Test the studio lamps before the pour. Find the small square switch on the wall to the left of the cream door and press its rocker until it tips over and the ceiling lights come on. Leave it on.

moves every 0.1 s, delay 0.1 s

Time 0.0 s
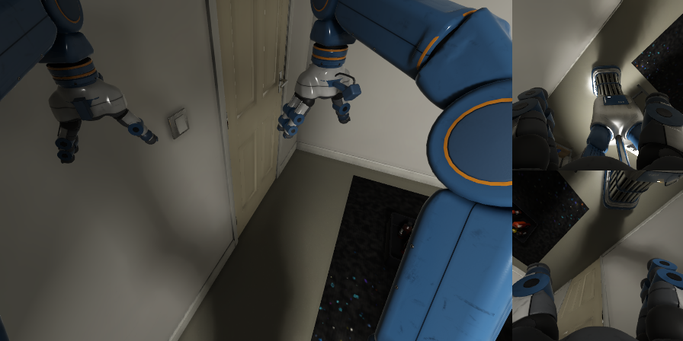C541 R531566360500600500406500467115t500428616i515570617m485570617e553534289 L428567341500600500595500533115t500572616i515429617m485429617e434539268

hold
Rt500505503i500497501m500497501
Rt500527508i499485506m500485506
Rt500552506i498469508m500469508
Rt500570492i497460506m500460506
Rt500559485
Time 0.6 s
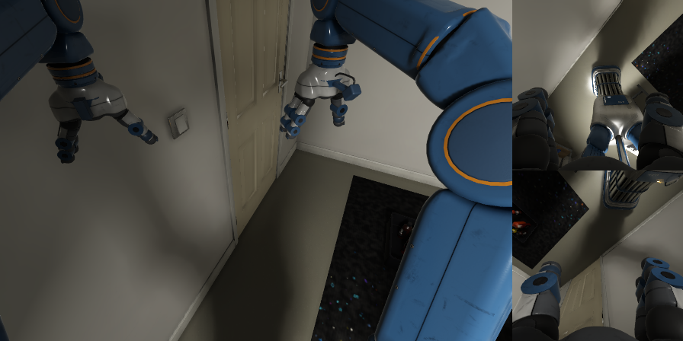C541 R531566360500600500406500467088t500449623i515560622m485560622e553534289 L428567341500600500595500533115t500572616i515429617m485429617e434539268

Rt500538484
hold
Rt500507495i500494499m500492498
Rt500501499i501493494m500489493
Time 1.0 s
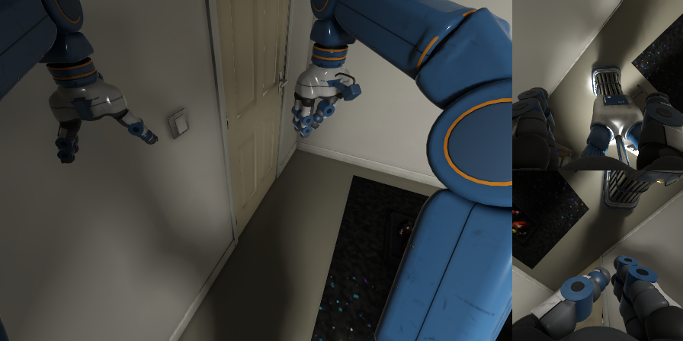C541 R531566360500600500406500467002t500505610i512530625m485530625e553534289 L428567341500600500595500533115t500572616i515429617m485429617e434539268

Rt500496503i502496484m500496484
Rt500494504i503502474m500501475
Rt500493505i502504477m500508477
Ri501506485
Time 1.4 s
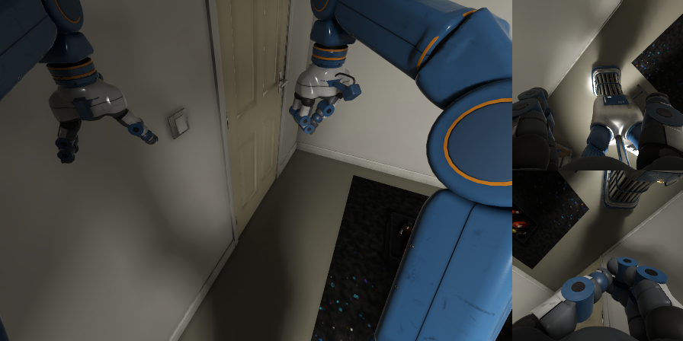C541 R531566360500600500406500467000t500505611i514521612m485519611e553534289 L428567341500600500595500533115t500572616i515429617m485429617e434539268

Ri500505493
Rt500498501i500503497m500503497
Ri500503498m500502499
R498501501501500502500
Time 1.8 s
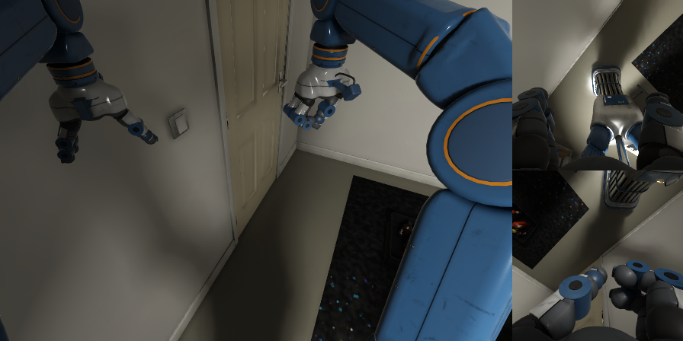C541 R531566360500600500406500467004t500500614i515526596m485526596e553534289 L428567341500600500595500533115t500572616i515429617m485429617e434539268

R494503503503501505500
R488508507506502508500
R482513511508502512500 L500499499
R475517515510502515500
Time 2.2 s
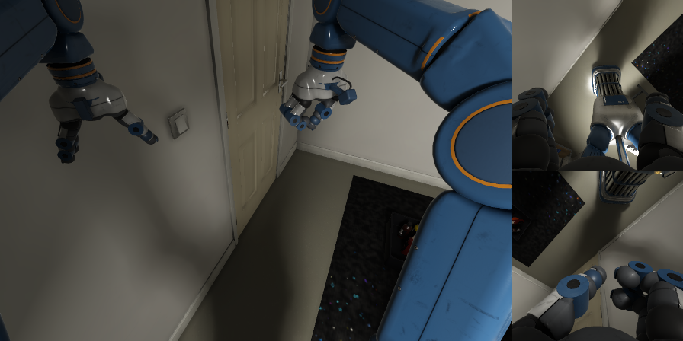C541 R528568361493600505405495468006t500499614i515528595m485527596e554533287 L428568341500600500595500533115t500572616i515429617m485429617e434539269

R469521519510502515500
R465523523510502515500
R462525525511502515500 L500500500
R460526525511503516500
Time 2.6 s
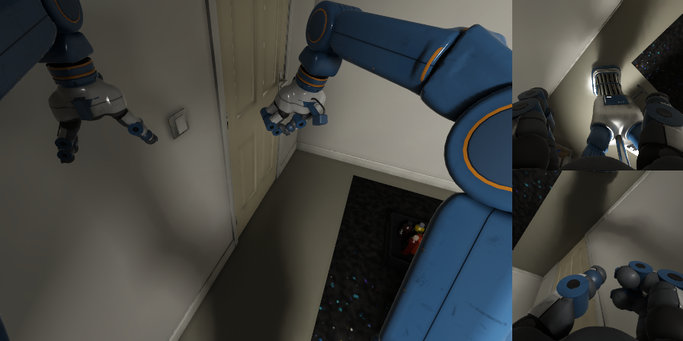C541 R513578371470593521408477469006t500499614i515528595m485527596e556533287 L428567341500600500595500533115t500572616i515429617m485429617e434539269

R459526525510503516500
R459525526510502516500
R459525527511502515500
R459525527511502515500
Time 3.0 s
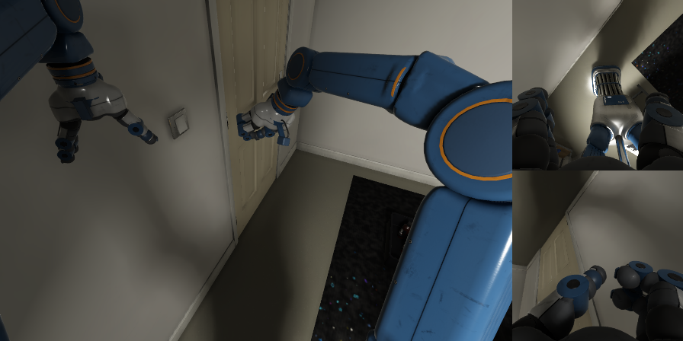C541 R498588381453582533413462469006t500499614i515528595m485527596e554535292 L428567341500600500595500533115t500572616i515429617m485429617e434539269

R459524527511502516500
R459523528511503516500
R458523528511503515500
R458522528511502515500
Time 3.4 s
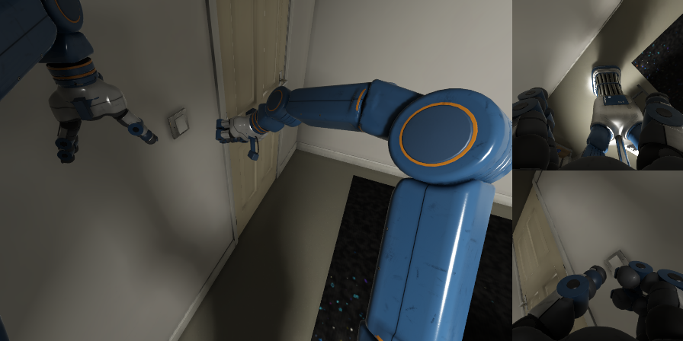C541 R480599393438563547422449465006t500499614i515528595m485527596e553543304 L428567341500600500595500533115t500572616i515429617m485429617e434539269

R458520529511502516500
R460517529511502516500
R462514528511502516500
R465511526511503516500
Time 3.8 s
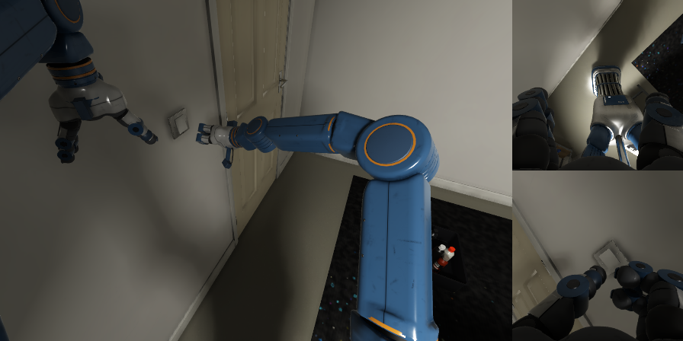C541 R460608406427537558435437457006t500499614i515528595m485527596e553569326 L428567341500600500595500533115t500572616i515429617m485429617e434539268

R469509524510503516500
R474506521510502515500
R479504518510502513500
R485502513508502511500
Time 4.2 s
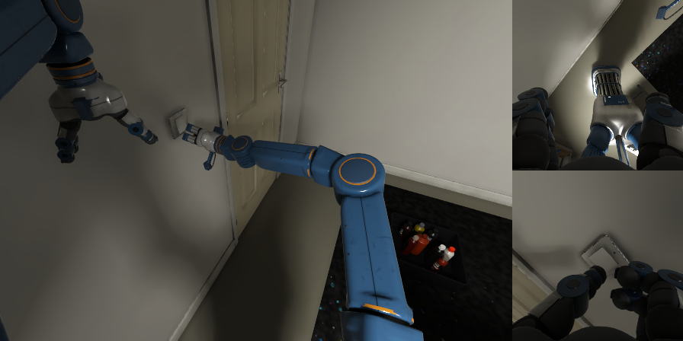C541 R448612415424514563446431451006t500499614i515528595m485527596e550592334 L428567341500600500595500533115t500572616i515429617m485429617e434539268

R491501508505502508500
R496500504
hold
R500499500501500501500
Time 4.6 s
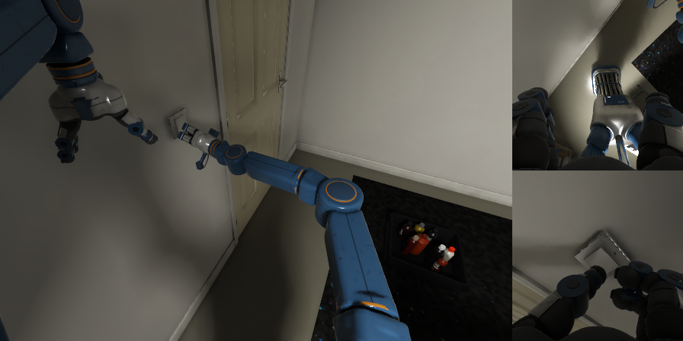C541 R444613420425501566453429447006t500499614i515528595m485527596e546608337 L428567341500600500595500533115t500572616i515429617m485429617e434539268

R500500500
hold
hold
hold
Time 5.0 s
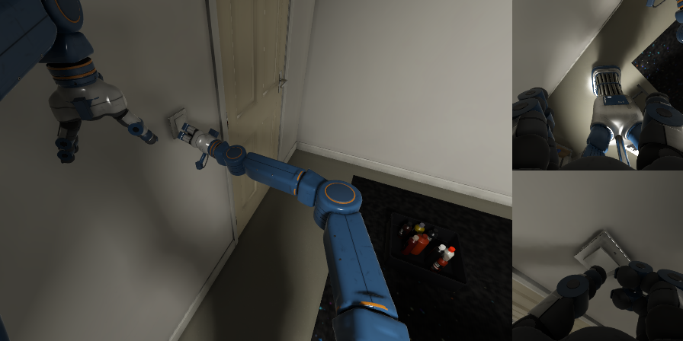C541 R443613420425500566454429446006t500499614i515528595m485527596e546609337 L428567341500600500595500533115t500572616i515429617m485429617e434539268

hold
R500499499
hold
R501499499
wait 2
R499499500
R498500501
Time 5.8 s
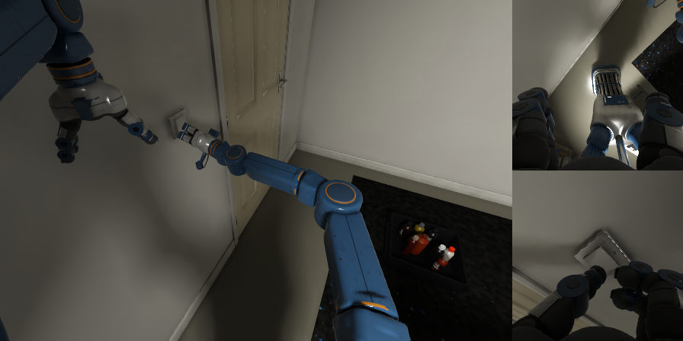C541 R444613420425500566454429447006t500499614i515528595m485527596e546609337 L428567341500600500595500533115t500572616i515429617m485429617e434539268

R497500503
R496500504
R496500503
R496500503
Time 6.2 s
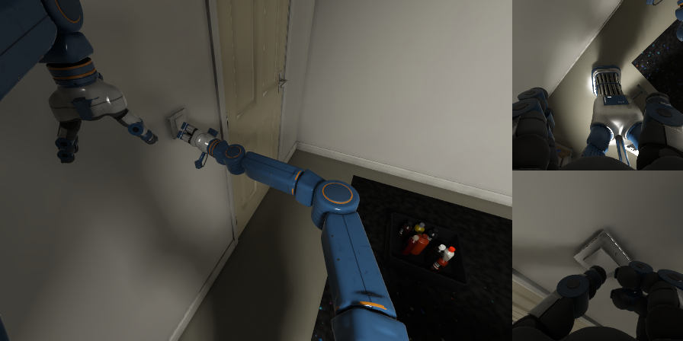C541 R442613421425500566454429447006t500499614i515528595m485527596e544610337 L428567341500600500595500533115t500572616i515429617m485429617e434539268

R496500503
R496500504
R496500504
R496500503
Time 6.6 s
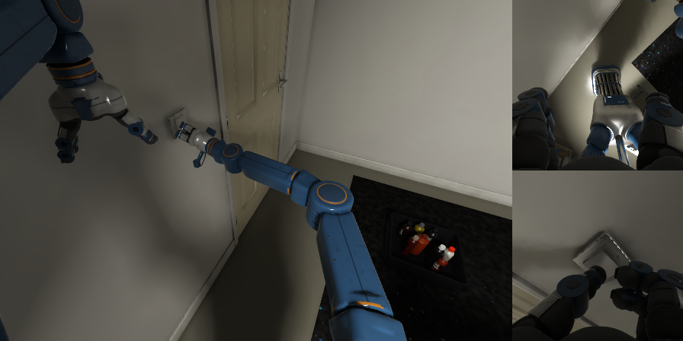C541 R441613423425500566454429446006t500499614i515528595m485527596e541610337 L428567341500600500595500533115t500572616i515429617m485429617e434539268

R496499503
R496499503
R496500503
R496500503
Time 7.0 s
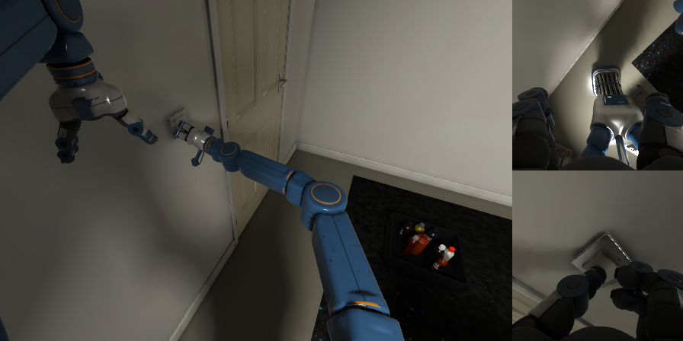C541 R439613424425500566454429446006t500499614i515528595m485527596e537611337 L428567341500600500595500533115t500572616i515429617m485429617e434539268

R496500503
R496499503
R496499503
R496499503
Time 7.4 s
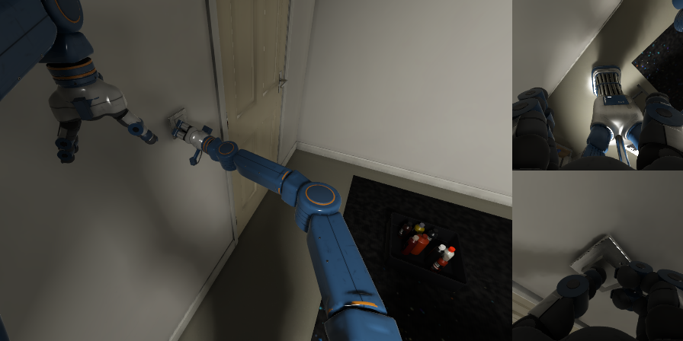C541 R437613426425500566454429447006t500499614i515528595m485527596e534611337 L428567341500600500595500533115t500572616i515429617m485429617e434539268

R494499504
R493499504
R493500504
R499499499
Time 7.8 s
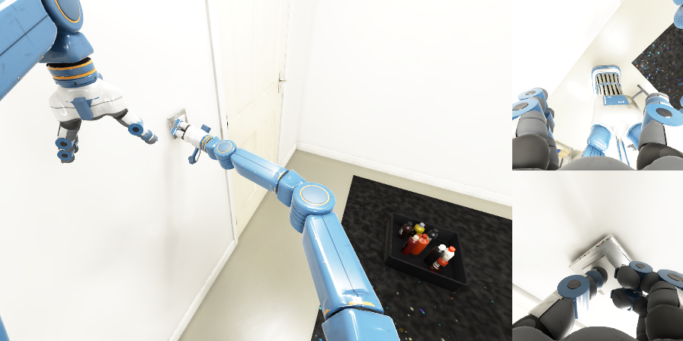C541 R436613428425500566453429447004t500501613i515528595m485527596e531612337 L428567341500600500595500533115t500572616i515429617m485429617e434539269

hold
hold
hold
hold
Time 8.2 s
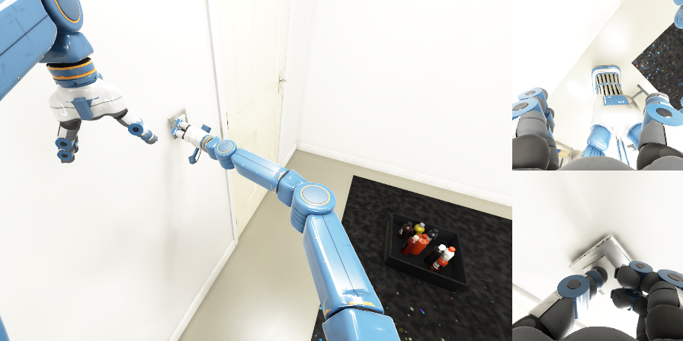C541 R436613427425500566454429447005t500500613i515528595m485527596e532612337 L428567341500600500595500533115t500572616i515429617m485429617e434539268

hold
R503499495
R508499490
R517500485
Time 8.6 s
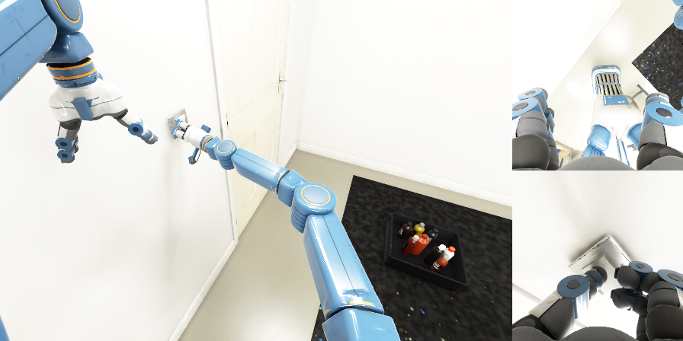C541 R436613426425500566454429446006t500500614i515528595m485527596e533611337 L428567341500600500595500533115t500572616i515429617m485429617e434539268

R523500481
R526499479
R525499478
R522500480
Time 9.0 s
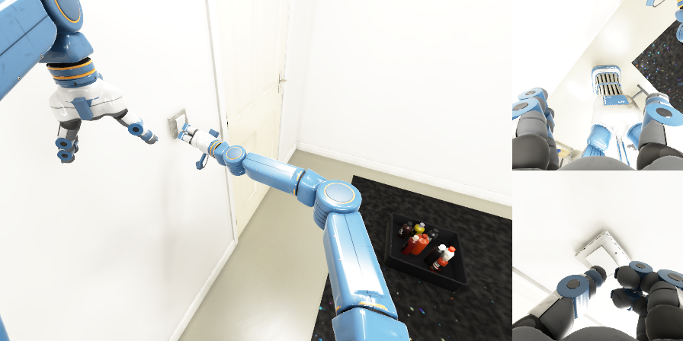C541 R445613419425500566454429447006t500499614i515528595m485527596e547609336 L428567341500600500595500533115t500572616i515429617m485429617e434539268

R519500483
R514500488
R509499492
R504499496
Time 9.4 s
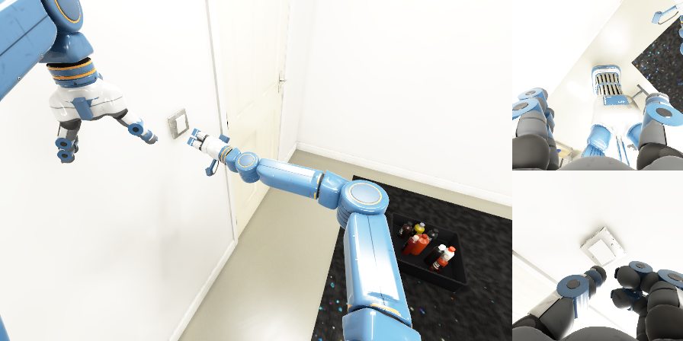C541 R453613412425500566454429447006t500499614i515528595m485527596e559607334 L428567341500600500595500533115t500572616i515429617m485429617e434539269

hold
hold
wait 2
Rt500496502i500501502m500501502
Rt500479508i500507513m500508513
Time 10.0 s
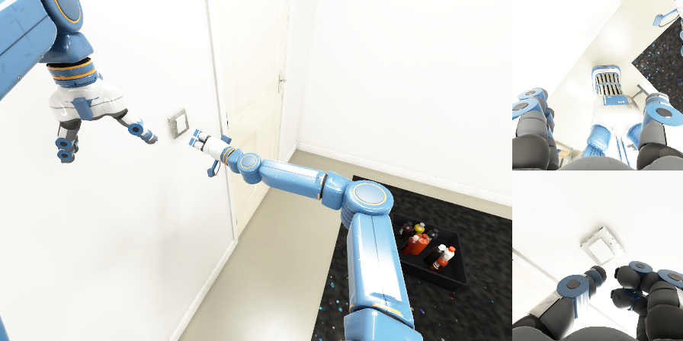C541 R454613411425500566454429446006t500499614i515528595m485528596e561607334 L428567341500600500595500533115t500572616i515429617m485429617e434539268

Rt500454509i500523523m500524522
Rt500439502i500537520m500538520
Rt500446495i500535510m500536510
hold
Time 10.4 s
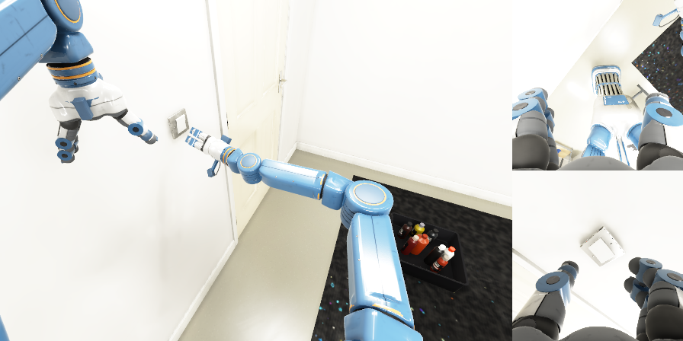C541 R454613411425500566454429446092t500446622i515559619m485560620e560607334 L428567341500600500595500533115t500572616i515429617m485429617e434539268

hold
Ri500505499
hold
hold
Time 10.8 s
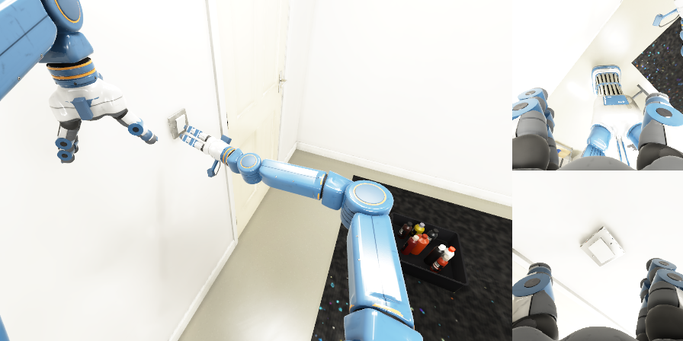C541 R454613411425500566454429446115t500429616i515570618m485570618e560607334 L428567341500600500595500533115t500572616i515429617m485429617e434539268

hold
hold
hold
hold
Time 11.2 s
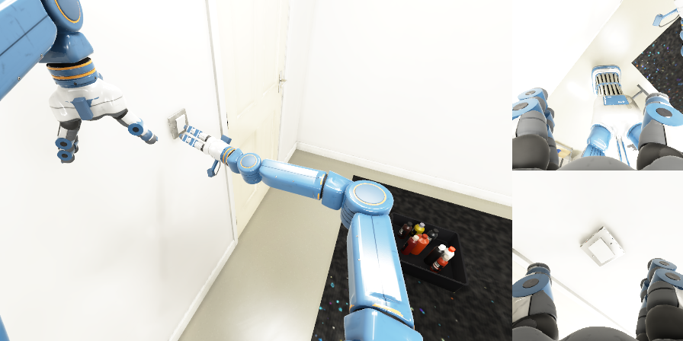C541 R454613411425500566454429446115t500429616i515571617m485570618e560607334 L428567341500600500595500533115t500572616i515429617m485429617e434539268

hold
hold
hold
hold
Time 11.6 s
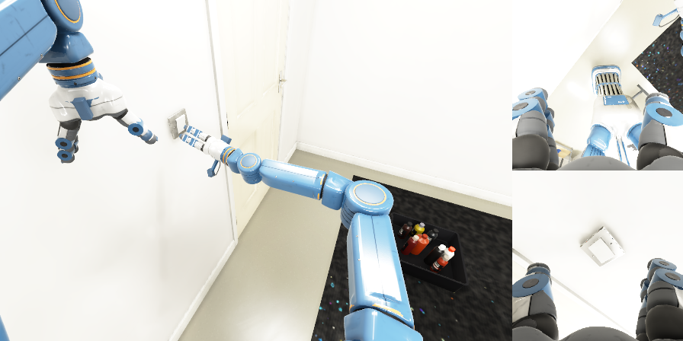C541 R454613411425500566454429446115t500429616i515571617m485570618e560607334 L428567341500600500595500533115t500572616i515429617m485429617e434539268

done
